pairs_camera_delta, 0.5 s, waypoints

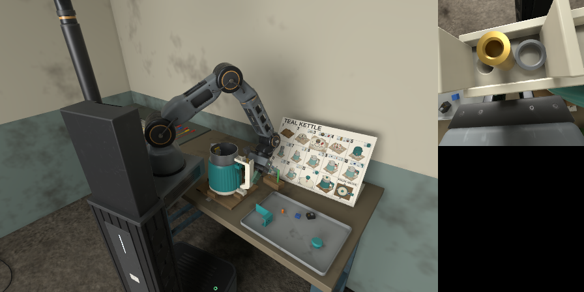R 136 140 1037, -45 89 -10, -72 -29 63, 24. Base. Camera 736, -6 -88 -47

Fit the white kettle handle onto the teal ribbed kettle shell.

position x=+0 y=+10 z=+8 grip=-24 | base forward=+0 left=+0 turn_left=+0.0
